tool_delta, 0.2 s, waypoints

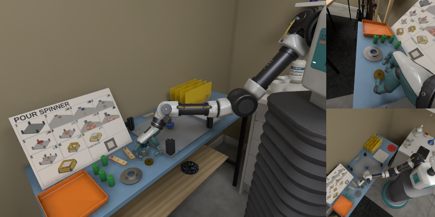R -91 543 638, 8 94 -34, -97 -1 -24, 30, tips 16 15 107, 16 78 108, 6 44 74, -10 40 66, -21 39 59. Base. Camera 573, -2 44 90, 100 5 0

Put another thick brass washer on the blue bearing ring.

R496499508501499500500t500500500i500500500m500500500r500500500l500500500 B500500500
